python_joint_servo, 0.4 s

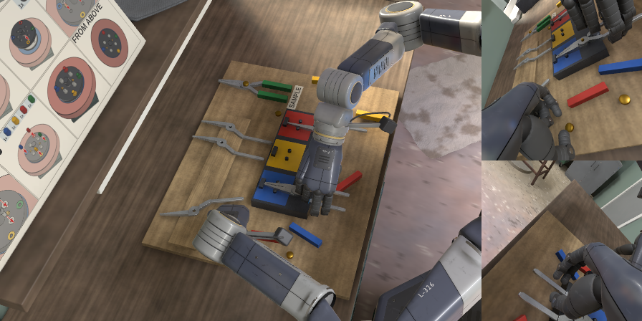R joints 22 67 -82 97 77 -65 -24, 402 68 47, 8 0 -100, -4 100 0, 18, tips 15 30 124, 24 63 125, 7 63 125, -10 40 65, -22 39 59. L joints 51 78 -91 75 110 -64 -59, 532 199 28, 0 0 -100, -26 96 0, 12, tips 17 -28 106, 18 -66 108, 6 -43 74, -10 -40 66, -22 -39 60. Torso joints 496. Base. Camera 267 815 1094, 24 -59 -77, -95 -32 -5
right.servo_j([0.379, 1.163, -1.425, 1.692, 1.351, -1.128, -0.417])
right.gripper.move(0.018)
right.move_thumb(0.015, 0.030, 0.124)
right.move_index(0.024, 0.063, 0.125)
right.move_middle(0.007, 0.063, 0.125)
right.move_ring(-0.010, 0.040, 0.065)
right.move_little(-0.022, 0.039, 0.059)
left.servo_j([0.896, 1.362, -1.592, 1.305, 1.918, -1.114, -1.036])
left.gripper.move(0.012)
left.move_thumb(0.017, -0.028, 0.106)
left.move_index(0.018, -0.066, 0.108)
left.move_middle(0.006, -0.043, 0.074)
left.move_ring(-0.010, -0.040, 0.066)
left.move_little(-0.022, -0.039, 0.060)
torso.move(0.496)
base.move(0.000, 0.000, 0.000)

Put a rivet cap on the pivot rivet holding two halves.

right.servo_j([0.368, 1.198, -1.384, 1.705, 1.380, -1.165, -0.395])
right.move_thumb(0.016, 0.029, 0.125)
left.servo_j([0.891, 1.326, -1.603, 1.286, 1.897, -1.098, -1.059])
left.move_thumb(0.017, -0.028, 0.107)
left.move_middle(0.006, -0.043, 0.075)
left.move_ring(-0.010, -0.041, 0.066)
left.move_little(-0.020, -0.039, 0.060)
